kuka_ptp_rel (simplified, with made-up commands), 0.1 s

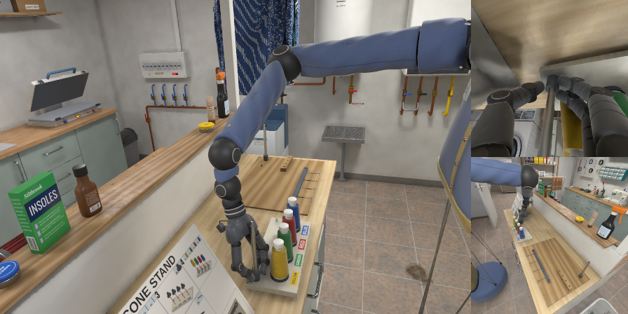R joints 86 15 -115 94 -57 14 -85, 631 83 913, -31 19 -93, -29 -95 -9, 23, tips 0 -21 176, 15 25 177, -15 24 178. Torso joints 894. Base. Camera 376 784 1600, 35 -85 -39, -94 -35 -7

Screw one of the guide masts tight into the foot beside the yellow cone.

PTP_REL {A1 0.21, A2 -0.40, A3 -0.32, A4 -0.29, A5 -0.18, A6 0.48, A7 -1.32}
GRIP(23.4)
